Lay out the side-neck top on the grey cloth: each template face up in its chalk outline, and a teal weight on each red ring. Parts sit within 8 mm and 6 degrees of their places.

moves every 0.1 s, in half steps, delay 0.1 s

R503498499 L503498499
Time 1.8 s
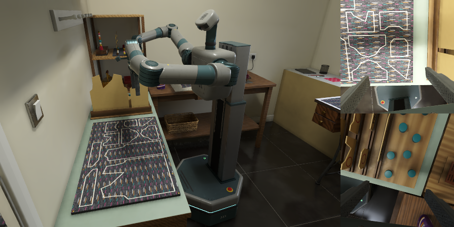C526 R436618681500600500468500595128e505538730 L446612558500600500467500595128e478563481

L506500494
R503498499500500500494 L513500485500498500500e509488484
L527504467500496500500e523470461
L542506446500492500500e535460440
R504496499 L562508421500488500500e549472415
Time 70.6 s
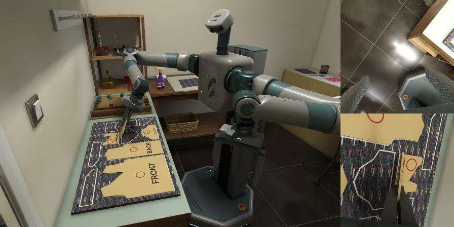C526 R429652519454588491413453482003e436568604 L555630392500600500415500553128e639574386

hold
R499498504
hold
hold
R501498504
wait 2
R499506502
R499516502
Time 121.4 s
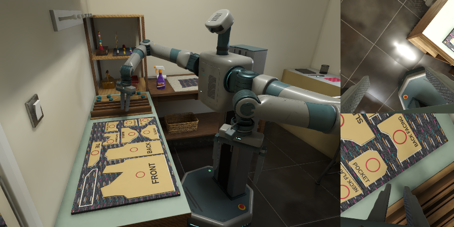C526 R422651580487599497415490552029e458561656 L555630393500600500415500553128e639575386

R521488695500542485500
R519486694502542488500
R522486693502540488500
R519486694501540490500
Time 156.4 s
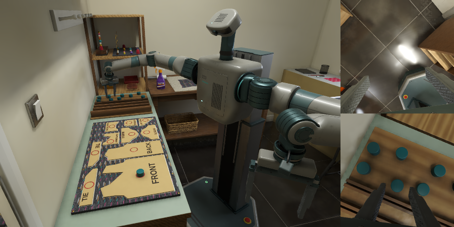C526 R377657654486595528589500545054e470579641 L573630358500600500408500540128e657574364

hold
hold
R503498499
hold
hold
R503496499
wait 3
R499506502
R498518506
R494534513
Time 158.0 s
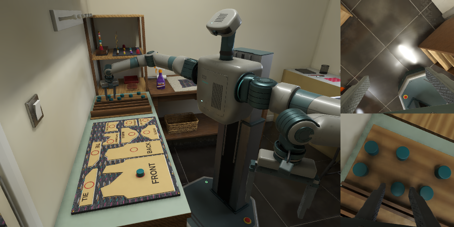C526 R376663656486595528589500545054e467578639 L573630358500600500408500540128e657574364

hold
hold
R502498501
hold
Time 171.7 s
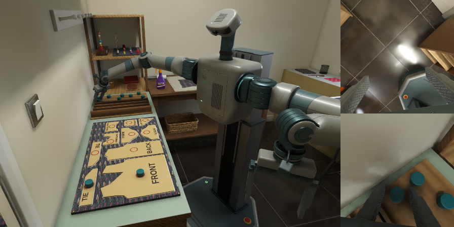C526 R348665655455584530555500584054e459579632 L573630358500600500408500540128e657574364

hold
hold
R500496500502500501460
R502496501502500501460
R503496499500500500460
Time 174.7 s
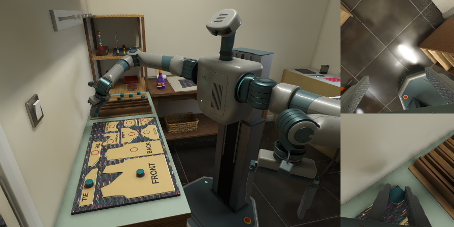C526 R376650553455584530555500583033e439570608 L573630358500600500408500540128e657575364

R553490322e439488347
R555492322e447492341
R553492322e455494333
R553494322e465498328
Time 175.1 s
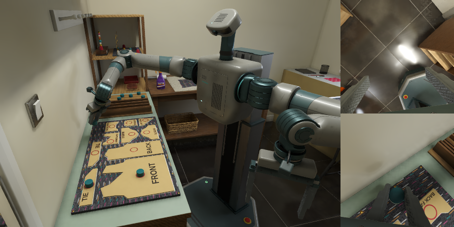C526 R384649525455584530555500583033e429567585 L573630358500600500408500540128e657575364

R552496326e476500327
R552498332e486504335
R547510349e495512346
R540522372e502522366
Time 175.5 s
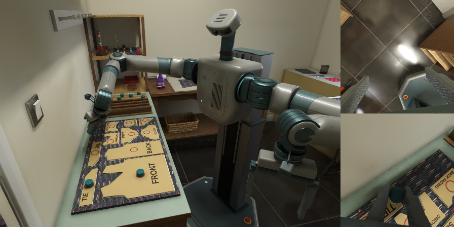C526 R392648498455584530555499583033e424567559 L573630358500600500408500540128e657575364

R530542403e505530397
R522556429e506538420
R515562459e505542445
R508562480e504540468
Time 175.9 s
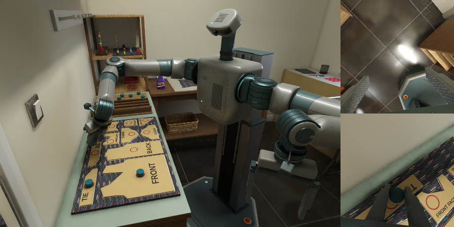C526 R397653480455584530555500583033e425571540 L573630358500600500408500540128e657575364

R504548493
R502536501
hold
R501508503500500500521
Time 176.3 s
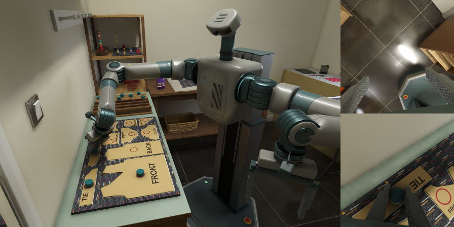C526 R398662477455584530555500584033e425576537 L573630358500600500408500540128e657575364

hold
hold
hold
hold
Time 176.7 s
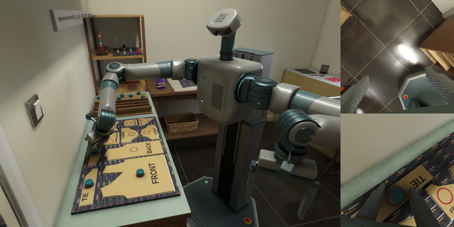C526 R398663477455584530555500584054e425577536 L573630358500600500408500540128e657575364

hold
hold
hold
R498500506
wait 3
R501498503
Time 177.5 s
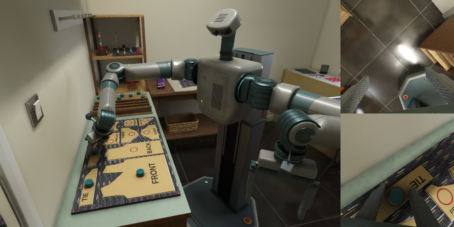C526 R398664477455584530555500584054e425577537 L573630358500600500408500540128e657575364

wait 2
R501482503
R501464504
R504438516498500499500
R507418531497500497500e497448537
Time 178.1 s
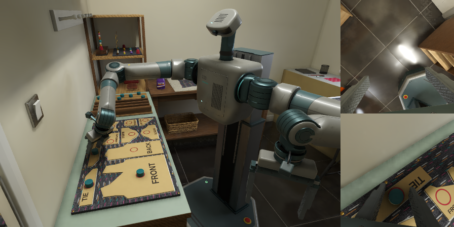C526 R398661477455584530555500584054e425576537 L573630358500600500408500540128e657575364

R514416557495502494500e495448570
R518426585492504491500e496452599
R526452619490504486500
R532476646486506483500
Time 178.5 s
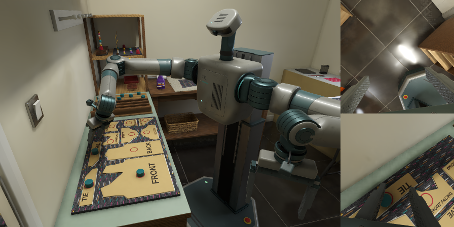C526 R400649486457586528556501583054e424568547 L573630358500600500408500540128e657575364

R538494669485506481500
R542504681485506481500e537510706
R545508688483508480500e557512716
R546512688484508478500e575516712
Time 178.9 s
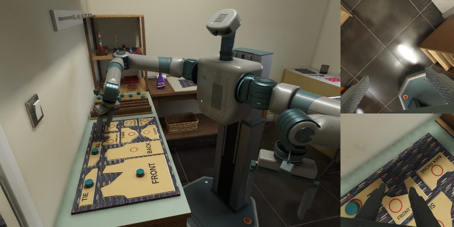C526 R405648511466592522558502581054e427567575 L573630358500600500408500540128e657575364

R546512688484508478500e594522709
R546514688486508479500e613530704
R545512688486508479500e629534693
R545512688486508479500e644534677
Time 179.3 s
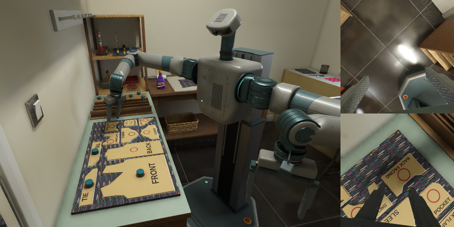C526 R412650540478596514561503579054e440570609 L573630358500600500408500540128e657575364

R545510688487508481500
R546510688489508482500
R545510688490506484500
R544510689491506487500
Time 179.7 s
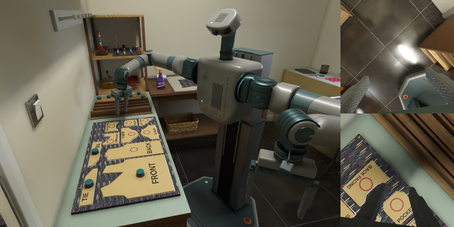C526 R419651569488599507565502576054e464576636 L573630358500600500408500540128e657575364

R543512691493508489500e665542589
R543510691495508490500e656540571
R541510691494508492500e650538557
R542510689496508492500e634532541
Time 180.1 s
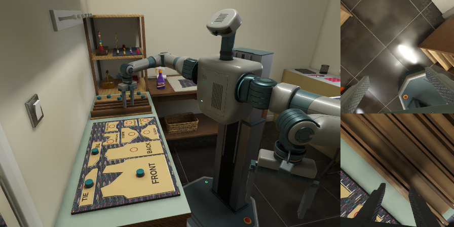C526 R425653598494600503568502574054e490582651 L573630358500600500408500540128e657575364

R541510691496508492500
R541510691498508493500
R541510691e597514518
R541510691499506496500e582508513
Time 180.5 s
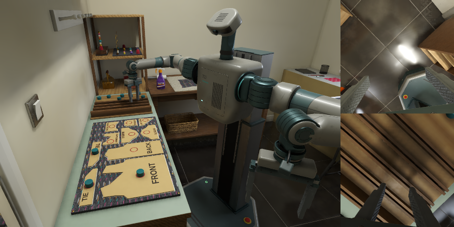C526 R431655628498600500571501571054e510586657 L573630358500600500408500540128e657575364

R541510686501506498500e569508509
R537508679501508498500e551504505
R533506657
R527504630502506501500
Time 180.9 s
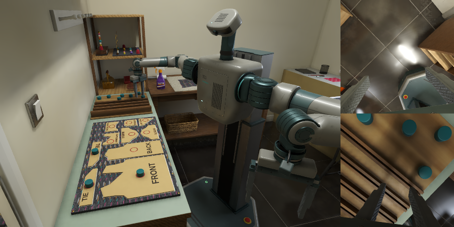C526 R437657656500600499573501568054e521588659 L573630358500600500408500540128e657575364

R519504596
R512502564
R507500538
hold
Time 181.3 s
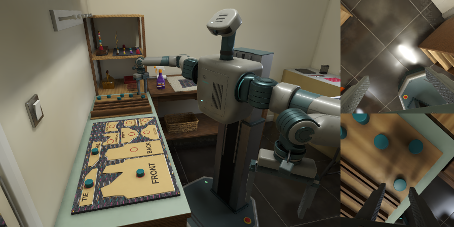C526 R441657671500600499574501567054e524588659 L573630358500600500408500540128e657575364

R502498507
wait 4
R501498498
R499498496
hold
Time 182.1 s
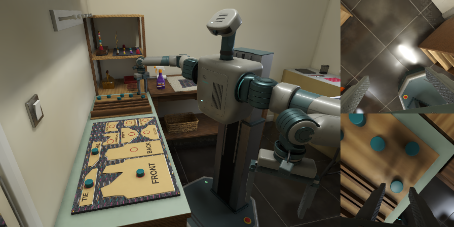C526 R441657673500600500574500567054e525587659 L573630358500600500408500540128e657575364

hold
hold
hold
R502508501
R502520501
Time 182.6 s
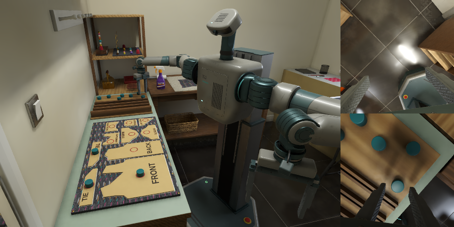C526 R441657672500600500574500567054e525587659 L573630358500600500408500540128e657575364

R503538499
R503550499e494518498
R503550499e499520497
R501538498
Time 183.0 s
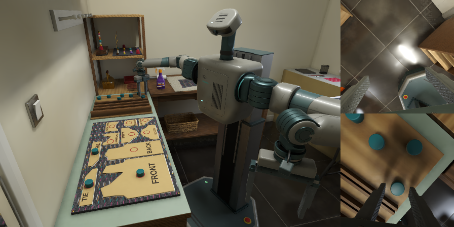C526 R441663672500600500574500567054e524588659 L573630358500600500408500540128e657575364

R502524501
R502510501
hold
hold
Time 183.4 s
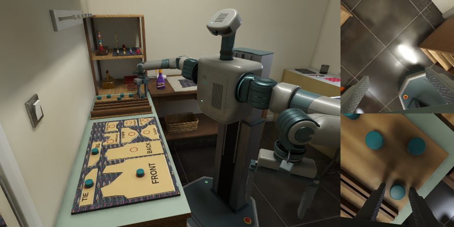C526 R441667672500600500574500567054e524590659 L573630358500600500408500540128e657575364

R501500498500500500460
R501498498500500500460
R501498498500500500460
R502498501500500500490
R502498501500500500490
R502498501500500500490
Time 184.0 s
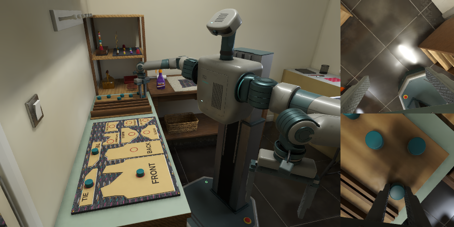C526 R441667672500600500574500567033e524590659 L573630358500600500408500540128e657575364

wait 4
R501488498
R502474494
R502454480500498500500
R502438459500496500500
R505436428500494500500e514488502
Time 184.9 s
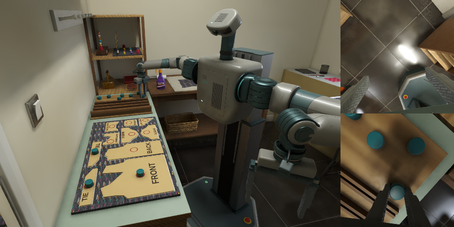C526 R441665671500600500574500567033e525589659 L573630358500600500408500540128e657575364

R506442399500492500500e512492502
R508458366500490500500e508498500
R509472342498488499500e492496500
R511482323498486499500e484502499
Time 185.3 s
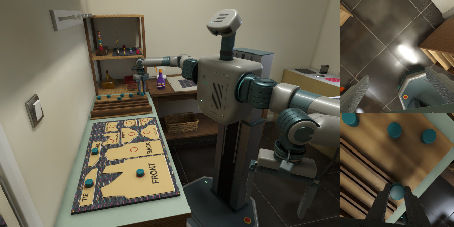C526 R441656658499600501572500570033e526588659 L573630358500600500408500540128e657575364

R512488313498484499500e465500498
R513490309498484499500e449496497
R513492309498484499500e431494493 Le502496501
R514494307498484499500e410492487
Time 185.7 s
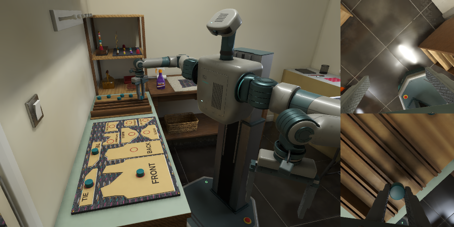C526 R442654630499600501566500575033e522587659 L573630358500600500408500540128e657575364

R512494307498486499500e391488481
R512494307496486499500e374480474
R514492307496486499500e357474462
R514492307496484499500e341470446
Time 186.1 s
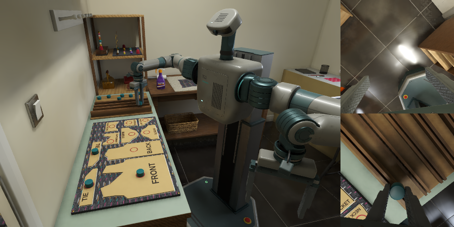C526 R444653601499600501560500580033e507585657 L573630358500600500408500540128e657574364

R514492307498484499500e325466429
R514492307498484499500
R514492307498484499500
R514492307498484499500
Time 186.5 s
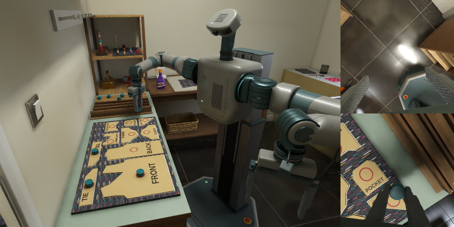C526 R445652571499600501553500585033e481580648 L573630358500600500408500540128e657574364

R514492307498484499500e317454341
R514492305498484499500e328454325
R514492305498484499500e343456309
R514492307498486499500e364464297
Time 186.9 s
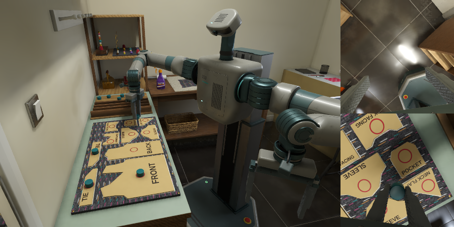C526 R447651542500600501546500589033e452574626 L573630358500600500408500540128e657574364

R514492307498486499500e384470292
R513494309498486499500e405476293
R512496313498486499500e426482293
R513508330498486499500e446492316
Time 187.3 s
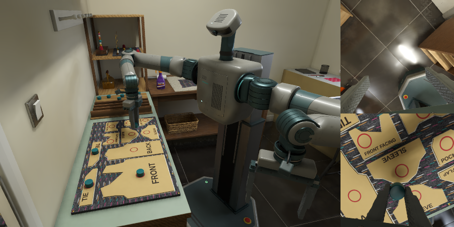C526 R448650513500600501539499592033e433568594 L573630358500600500408500540128e657574364

R512522353498488499500
R508540385497490501500
R505554416
R503562449497496501500
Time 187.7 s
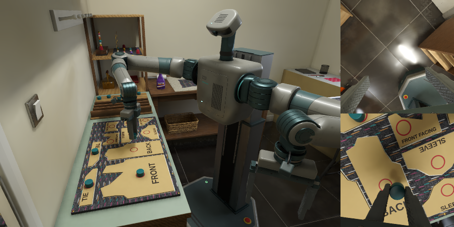C526 R450653488500600501533499594033e425568568 L573630358500600500408500540128e657575364

R501562475
R501552490
R501538498
hold
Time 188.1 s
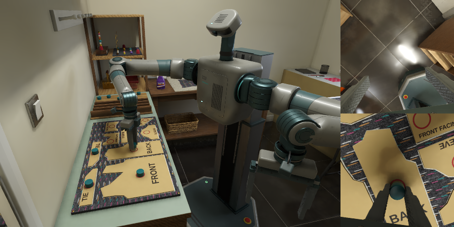C526 R450662482500600500531500595033e424574560 L573630358500600500408500540128e657575364

R499510502498500499521
hold
hold
R501500503500500500500
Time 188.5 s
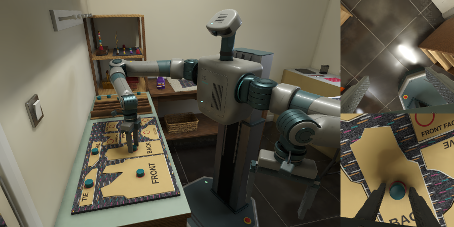C526 R450665482500600500531500595054e424576560 L573630358500600500408500540128e657575364

hold
hold
hold
hold
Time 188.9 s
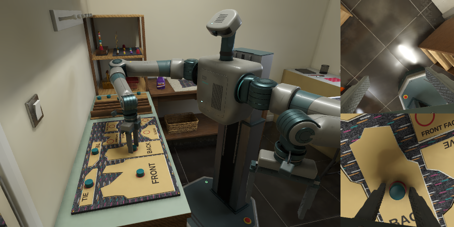C526 R450666482500600500531500595054e424576560 L573630358500600500408500540128e657575364

R501498504
hold
R501498504
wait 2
R501484503
R501468504
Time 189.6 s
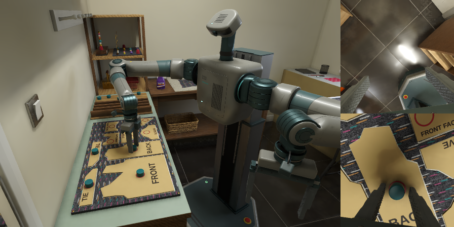C526 R450665482500600500531500595054e424576560 L573630358500600500408500540128e657575364

R498440512e502458513
R494420525
R485414550
R476424576
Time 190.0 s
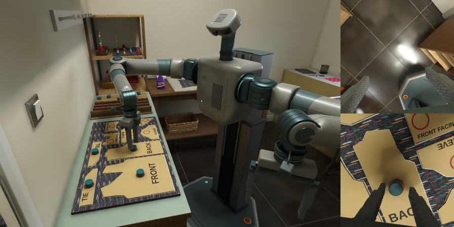C526 R450658483500600500531500595054e424571562 L573630358500600500408500540128e657574364

R466448609
R457468638
R451488659
R445500671e568514685
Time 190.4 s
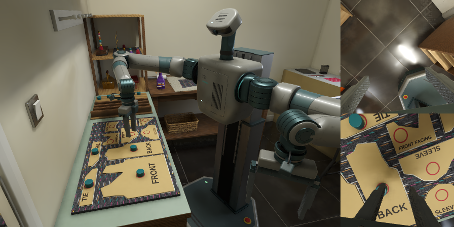C526 R445649497500600500531501595054e428567580 L573630358500600500408500540128e658574364

R445506678e582518680
R444510682e595520672
R444508682
R444510682
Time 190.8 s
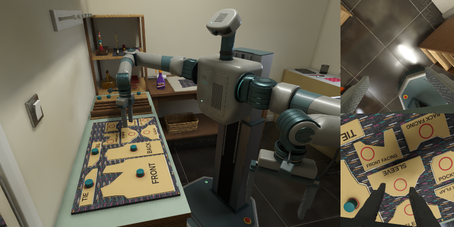C526 R436649524500600499531501595054e440569608 L573630358500600500408500540128e658574364

R444510682
R444510682
R444510682
R444510682
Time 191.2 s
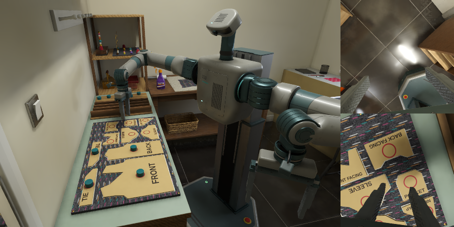C526 R427651551500600499531501595054e458575631 L573630358500600500408500540128e657574364

R444510682
R444508682
R442508681e578520545
R444508682e566518537
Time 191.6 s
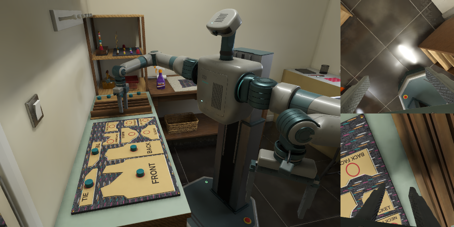C526 R419653579500600499531501595054e474578644 L573630358500600500408500540128e657574364

R442508681e551518526
R444510682e535514517
R442510681
R442510681
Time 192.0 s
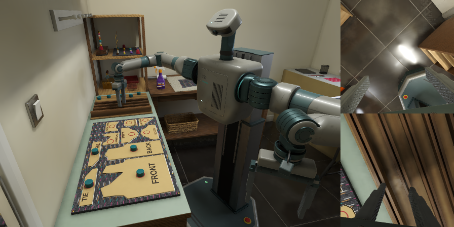C526 R410654607501600499531501595054e484581649 L573630358500600500408500540128e657574364

R442508681
R443506677
R444506669
R448506655
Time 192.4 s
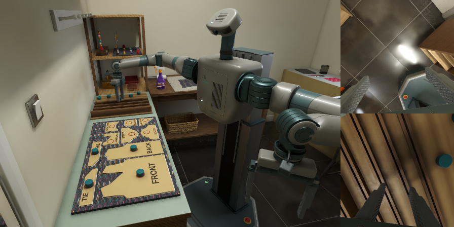C526 R401656635501600498531501595054e484581649 L573630358500600500408500540128e657574364

R454504634
R462502610
R471500579
R480498552
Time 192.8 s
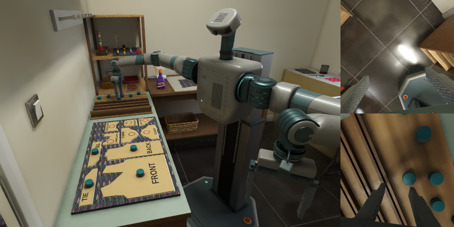C526 R394657658501600498531501595054e477579645 L573630358500600500408500540128e657574364

R487498527
R494498513
hold
hold
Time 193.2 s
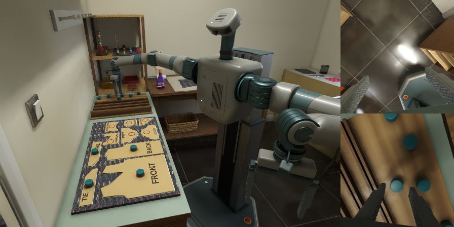C526 R391658665500600499531501595054e472578643 L573630358500600500408500540128e657574364

hold
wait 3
R501496496
hold
hold
